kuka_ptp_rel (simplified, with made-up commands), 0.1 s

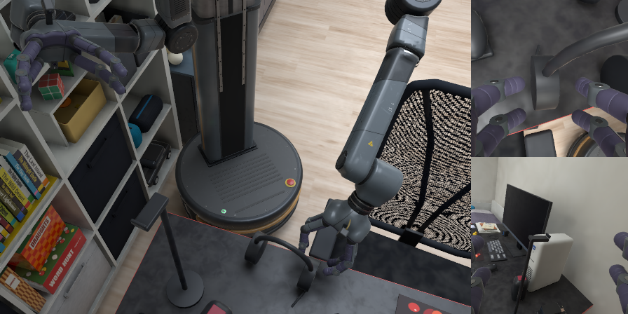R joints -14 -9 80 131 -85 82 -167, 356 -521 1278, 99 10 -7, 11 -95 28, 151, tips 22 -87 176, 22 87 176, -22 87 176, -22 -87 176. L joints 66 10 -103 59 101 -35 70, 700 -125 816, 10 -54 -83, -86 -46 20, 59, tips 22 39 176, 22 -39 176, -22 -39 176, -22 39 176. Torso joints 797. Camera 997 -499 1810, -54 26 -80, 44 90 0

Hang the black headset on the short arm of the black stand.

L: PTP_REL {A1 -1.55, A2 -2.66, A3 1.60, A4 -4.87, A5 0.89, A6 -0.88, A7 -3.19}
L: GRIP(51.1)
L: SET_thumb({thumb_x 0.0, thumb_y -3.4, thumb_z 0.1})
L: SET_index({index_x 0.0, index_y 2.8, index_z 0.1})
L: SET_middle({middle_x 0.0, middle_y 2.8, middle_z 0.1})
L: SET_ring({ring_x 0.0, ring_y -2.9, ring_z 0.1})
